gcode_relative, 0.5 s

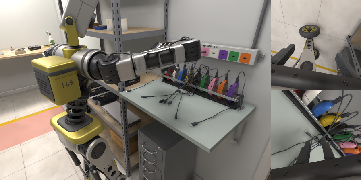R 539 -232 1064, 57 -24 -79, 57 -58 59, 29. L 145 336 523, -23 -31 -92, 96 -24 -16, 110. Base. Camera -333 -665 1408, 68 59 -43, 64 -77 -3

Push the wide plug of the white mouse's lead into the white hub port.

T1 G91 G1 X25.0 Y6.0 Z-74.6 A-20.6 B24.5 C11.6 S28.9
